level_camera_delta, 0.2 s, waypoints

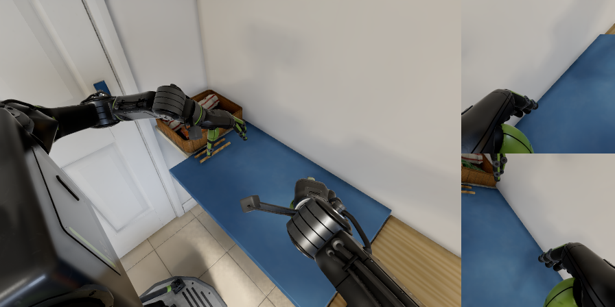R 135 472 266, 5 99 13, 34 -14 93, 96, tips 15 -12 123, 21 105 124, 4 106 125, -13 107 121, -28 104 102. L -31 467 490, 12 99 7, -89 14 -44, 96, tips 15 12 123, 21 -104 125, 3 -107 126, -12 -107 121, -28 -103 103. Base. Camera 669, -3 72 69, 100 4 0

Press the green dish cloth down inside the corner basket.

R500500500t500500500i500500500m500501500r500500500l500500500 L500500500500500500500t500500500i500499499r500500500l500498500 B500500500
